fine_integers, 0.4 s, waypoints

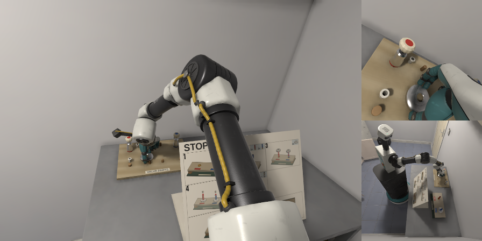R 530 -504 886, 0 0 -100, 58 -81 1, 53, tips 15 11 124, 24 79 126, 6 79 125, -10 40 61, -21 39 55. Base. Head -55 26. Camera 89 -79 1406, 48 -73 -48, -81 -58 7
53040,-50351,88643,29866,9596,35,5303,1498,1105,12445,2388,7897,12559,629,7920,12510,-968,3989,6134,-2085,3938,5530,0,0,0,-9567,4521

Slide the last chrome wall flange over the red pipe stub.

52945,-50404,89546,29878,9605,1,3756,1513,1878,12421,2370,7475,12501,626,7587,12461,-967,4089,5893,-2081,4062,5296,17,13,4,-9564,4522
